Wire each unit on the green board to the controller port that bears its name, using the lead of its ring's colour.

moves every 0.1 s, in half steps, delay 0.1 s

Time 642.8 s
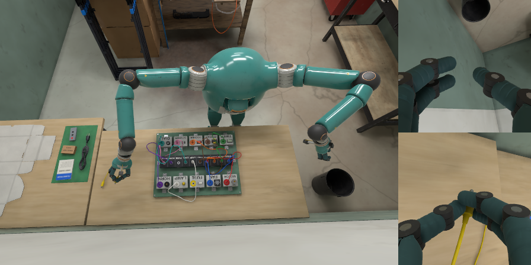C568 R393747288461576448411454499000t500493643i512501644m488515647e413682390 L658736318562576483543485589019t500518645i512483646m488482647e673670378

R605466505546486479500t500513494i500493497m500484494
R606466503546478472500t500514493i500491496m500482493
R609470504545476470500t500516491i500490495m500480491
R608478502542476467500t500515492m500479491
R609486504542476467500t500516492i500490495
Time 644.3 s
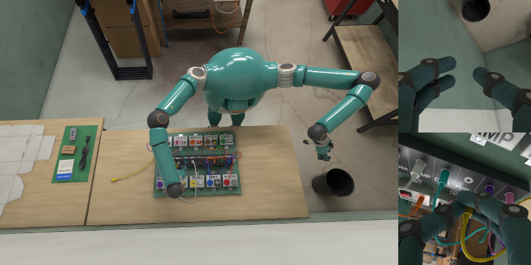C568 R466757304496582558410521463000t500493643i512500644m488515647e451684339 L658736318562577483543485589019t500518645i512483646m488482647e673670378

R493528536t500507497i500497498m500487495
R492522532t500506498i500498499m500488496
R496512518
hold
R500500500
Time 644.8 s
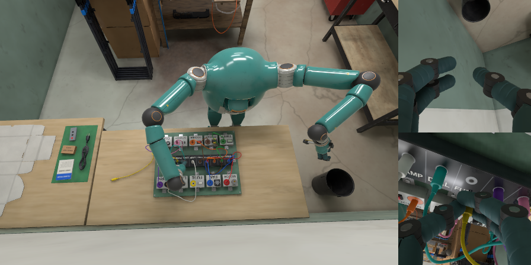C568 R465763312495582558410521463000t500492644i512500644m488514648e445685342 L658736318562577483543485589019t500518645i512483646m488482647e673670378

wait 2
R503508501498500501500
R503516501496500501500
R503518501
R502516499
R500512500
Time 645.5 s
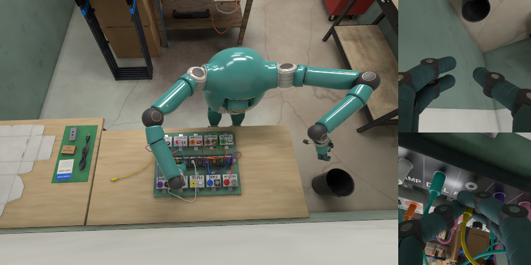C568 R465765312495583556409520463000t500492644i512500644m488514648e444686342 L658736318562577483543485589019t500518645i512483646m488482647e673670378

R500510500
Rt500508496i500496498m500487495
Rt500511495i500495497m500486494
R498504501t500513494i500493496m500484493
Rt500514493i500492496m500482492
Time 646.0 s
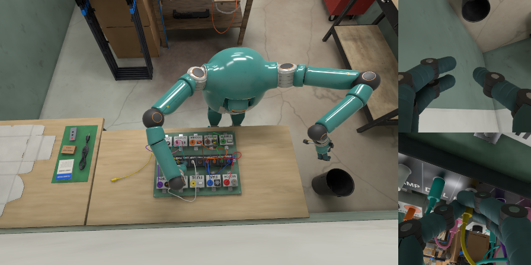C568 R466767312495583556409520462000t500493643i512500644m488514648e445687342 L658736318562577483543485589019t500518645i512483646m488482647e673670378

Rt500519490i500488494m500478490
R498508501t500525484i500483490m500472486
R499512503498500501500t500526483m500471485
R499516503i500483489
R498516501i500484490
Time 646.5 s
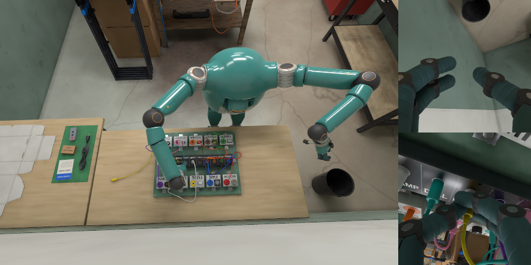C568 R466768312495583556409520462000t500495643i512497643m488514647e445687342 L658736318562577483543485589019t500518645i512483646m488482647e673670378

R500520500t500524485
R499522503
R499520503
hold
hold
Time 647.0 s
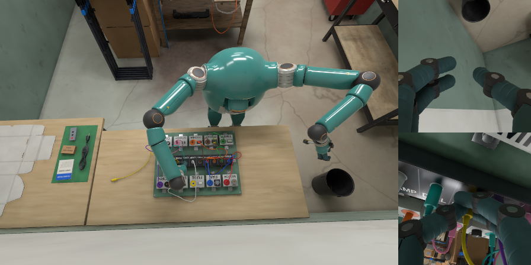C568 R466769312494583556409519462000t500495642i512497643m488514647e445688341 L658736318562577483543485589019t500518645i512483646m488482647e673670378

hold
hold
R499508503
R499504503t500519489i500488493m500478490e501492502
R498504501t500507497i500496498m500492498
Rt500499500i500501500m500501500
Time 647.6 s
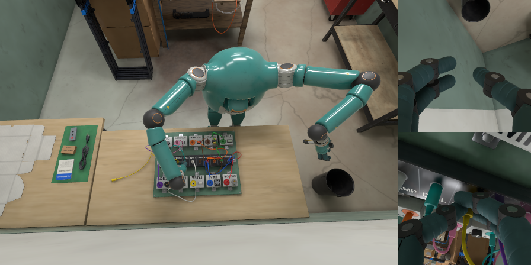C568 R466769312494583556409519462000t500495642i512497643m488514647e445687341 L658736318562577483543485589019t500518645i512483646m488482647e673670378

Rt500498500i500502500m500502500
Rt500497499i500502499m500503499
R499502503t500497500i500503500m500503500
Rt500493501i500514502m500505499
Rt500492503i500516503m500502500
